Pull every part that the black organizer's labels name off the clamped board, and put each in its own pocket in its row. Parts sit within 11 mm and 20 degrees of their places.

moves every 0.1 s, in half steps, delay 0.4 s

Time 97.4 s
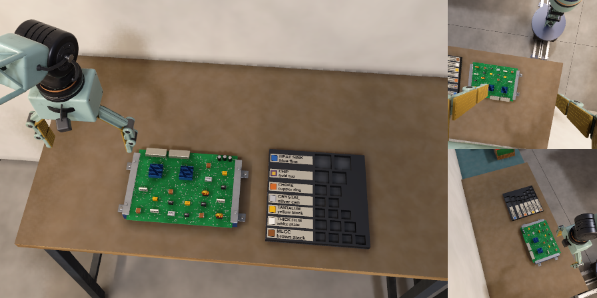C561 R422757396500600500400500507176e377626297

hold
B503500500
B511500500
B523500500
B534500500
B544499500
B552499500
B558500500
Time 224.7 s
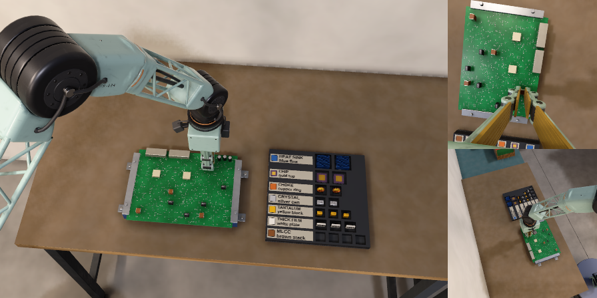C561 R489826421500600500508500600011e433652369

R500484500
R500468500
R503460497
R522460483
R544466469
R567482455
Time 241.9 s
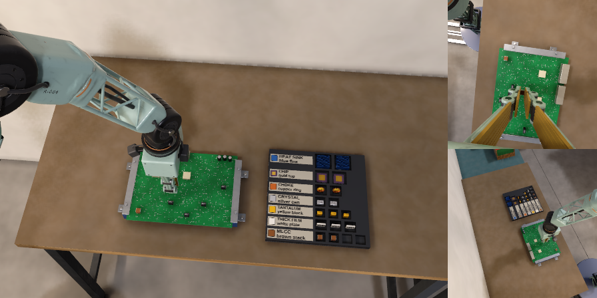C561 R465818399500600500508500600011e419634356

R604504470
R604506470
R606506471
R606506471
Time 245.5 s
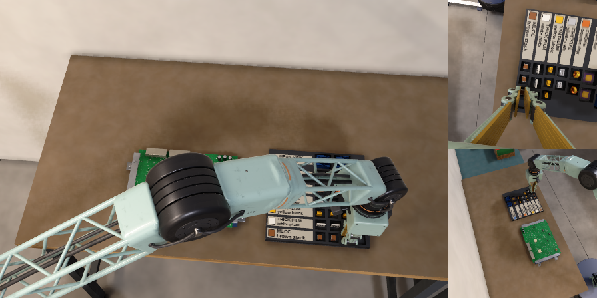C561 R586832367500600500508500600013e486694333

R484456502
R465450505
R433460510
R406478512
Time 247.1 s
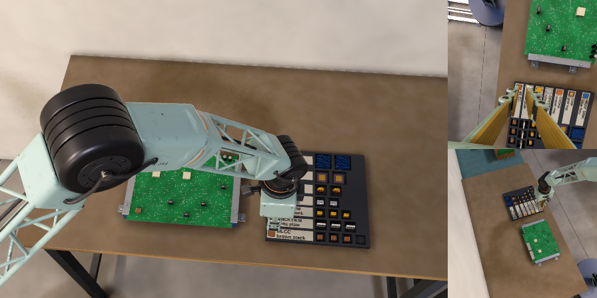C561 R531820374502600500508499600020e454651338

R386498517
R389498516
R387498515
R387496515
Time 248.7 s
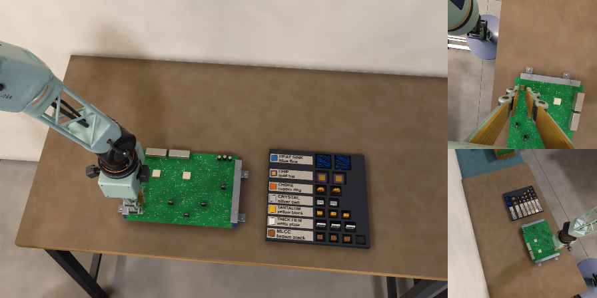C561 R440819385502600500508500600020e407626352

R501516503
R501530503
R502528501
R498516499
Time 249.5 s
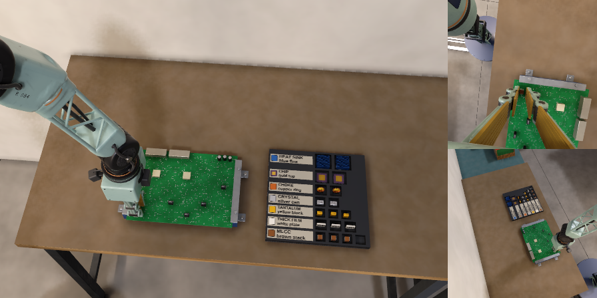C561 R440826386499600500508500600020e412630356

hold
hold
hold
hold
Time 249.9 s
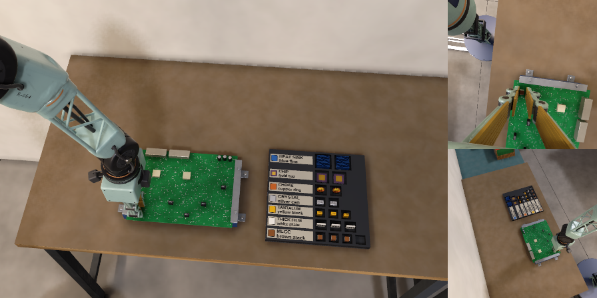C561 R440827385500600500508500600020e413631357

hold
R500496500
R500488500
R502478501
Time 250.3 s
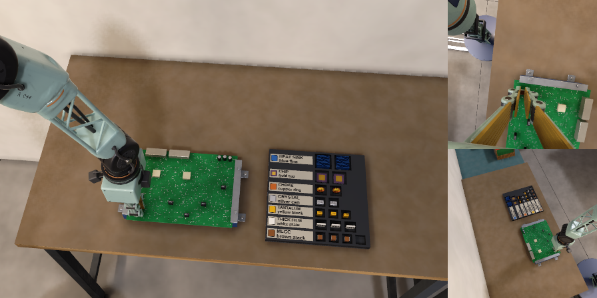C561 R440826385500600500508500600011e412631357

R502466501
R516460498
R542462494
R571474491
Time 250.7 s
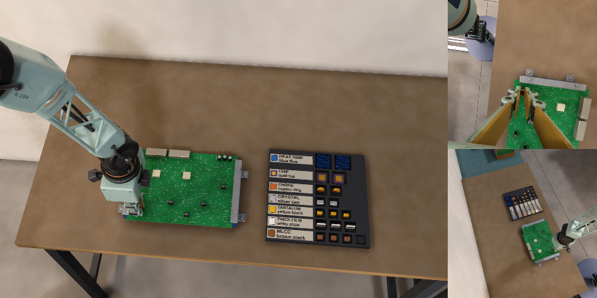C561 R440824385500600500508500600011e411629355

R594490488
R610500486
R613504485
R611504484
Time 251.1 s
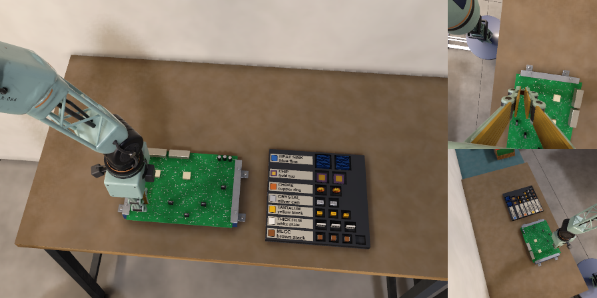C561 R445817385500600500508500600011e409626350

R611504484
R610504486
R610504486
R613504485
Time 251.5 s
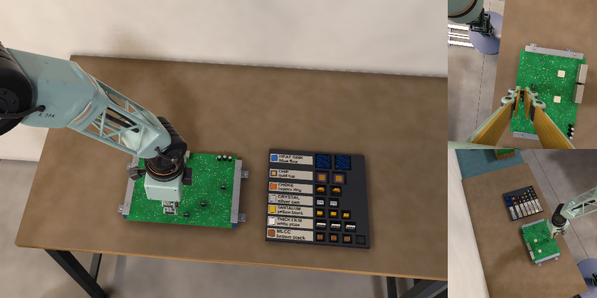C561 R468816382497600500508500600011e421630346

R613504485
R612504487
R610506486
R611506484
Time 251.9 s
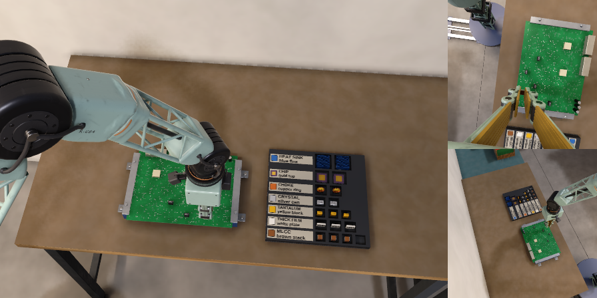C561 R491817379498600500508500600011e433636343

R611504484
R610504486
R610504486
R613506485
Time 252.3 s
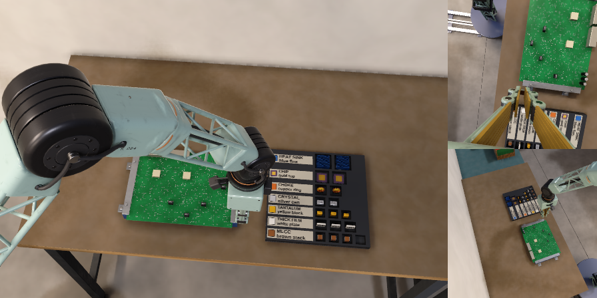C561 R518817376497600500508500600011e448647339

R613504485
R612506487
R610504486
R610506486
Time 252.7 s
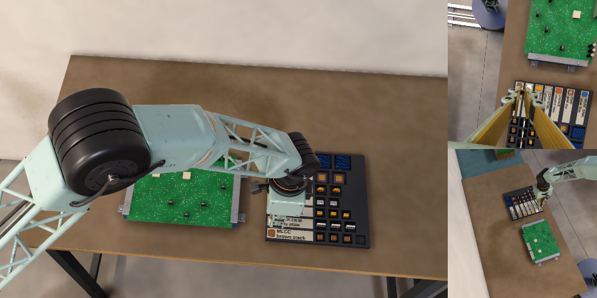C561 R542818373497600500508500600011e461658337

R610506486
R612506487
R612506487
R601514488
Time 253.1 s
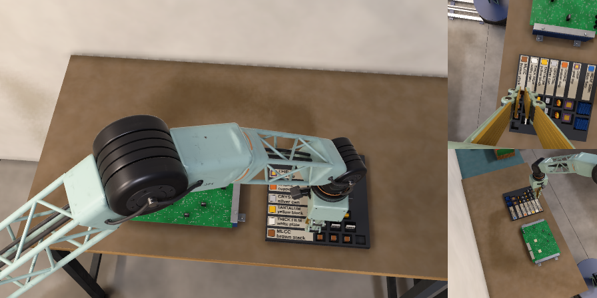C561 R565818370497600500508501600011e473672335

R582526491
R555534493
R528534497
R510524502
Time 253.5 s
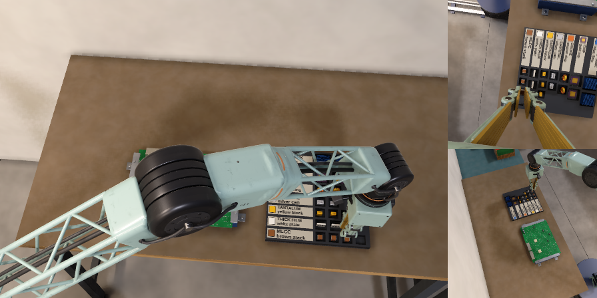C561 R585819367497600500508501600011e483687333

hold
hold
hold
hold
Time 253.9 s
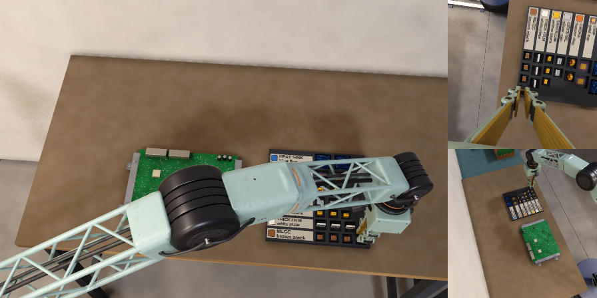C561 R595825365498600500508500600011e490702332

R500502500
hold
R500502500
R498502499
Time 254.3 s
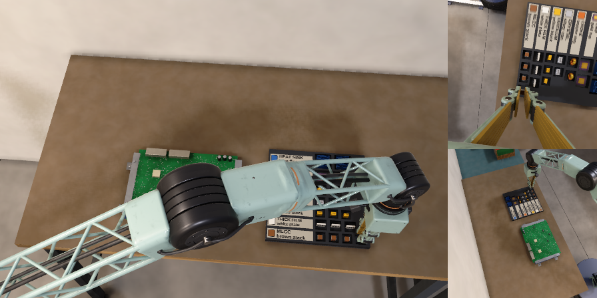C561 R595826366500600500508500600011e490701333

hold
R500500500
hold
R500502500
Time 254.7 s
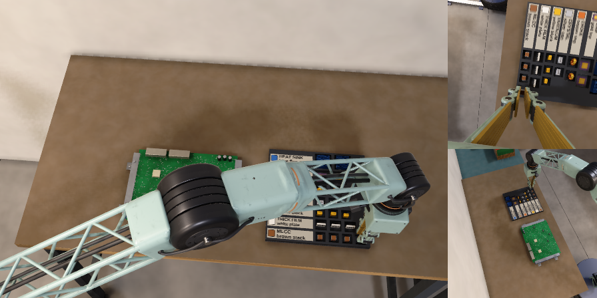C561 R595826366500600500508500600011e490701333

R500516500
R498530499
R498530499
R501516498
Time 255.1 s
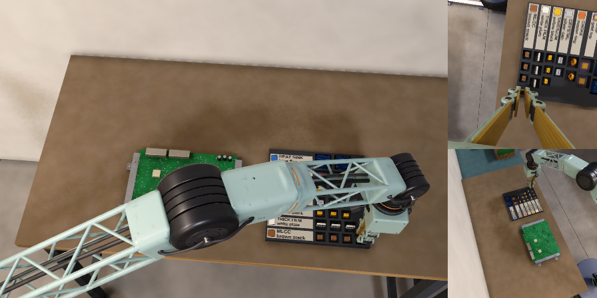C561 R595826366500600500508500600011e490701332

R503504499
R500504500500500500510
R499502502500500500509
R500500500
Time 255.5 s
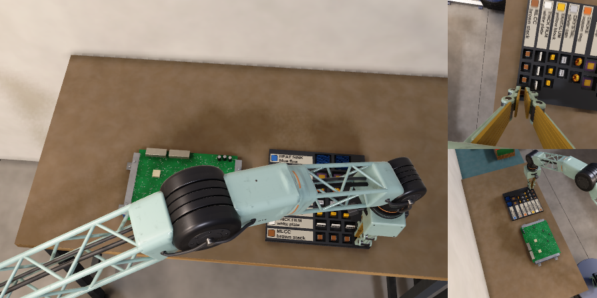C561 R595831366499600500508500600011e491704333

R500500500
R500498500
R500488500
R500474500
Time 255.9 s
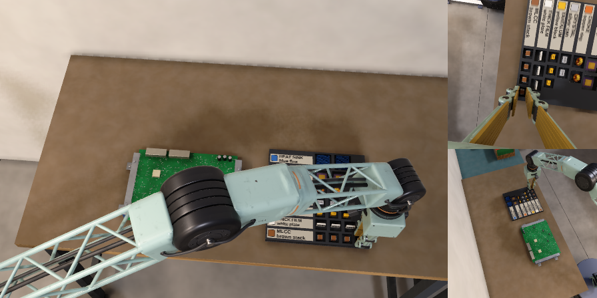C561 R595832366500600500508500600020e491704333

R500450504
R500432511
R497424523
R497430533500500500540
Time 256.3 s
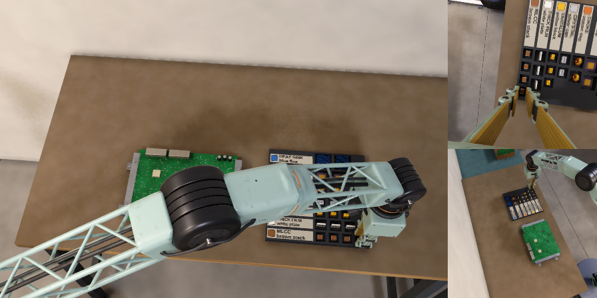C561 R595830366500600500508500600020e491703333

R497436542499500502540
R496438546499500502540
R497444549499500502540
R495444548500500500540
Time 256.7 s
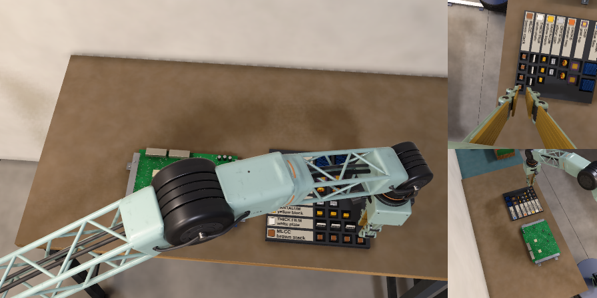C561 R595816369500600500508500600020e488697333

R498444547500500500540
R496446544499500502540
R498460536501500503540
R497476523502500501540
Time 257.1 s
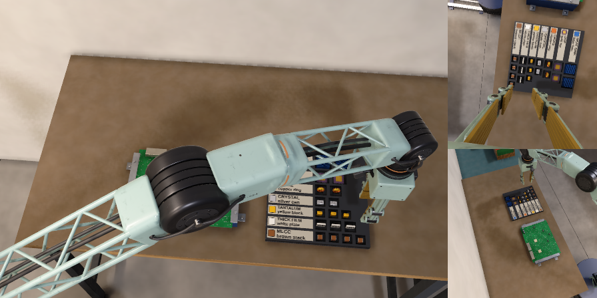C561 R594803379500600500508500600063e486696338

R499488508502500501540
R498496504500500500540
R502502501500500500534
hold
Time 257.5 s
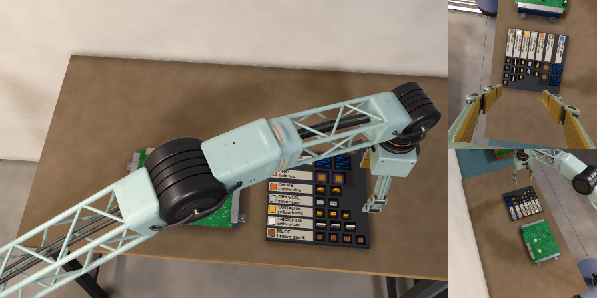C561 R593792388500600500508500600128e484697343

hold
hold
hold
hold
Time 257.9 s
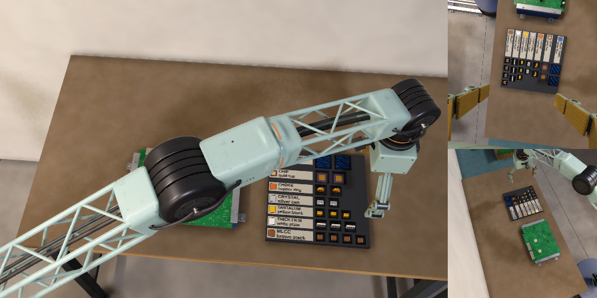C561 R593791388500600500508500600176e484697344

hold
hold
hold
hold
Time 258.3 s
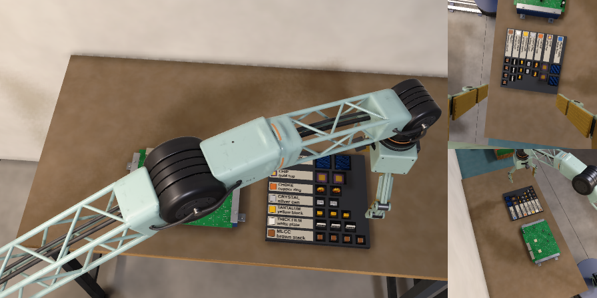C561 R593792388500600500508500600176e484698344

hold
hold
hold
hold
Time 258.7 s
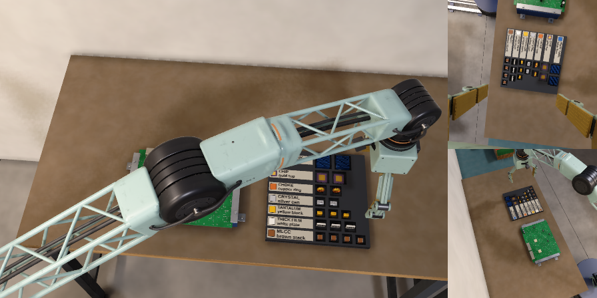C561 R593792388500600500508500600176e484698343

done
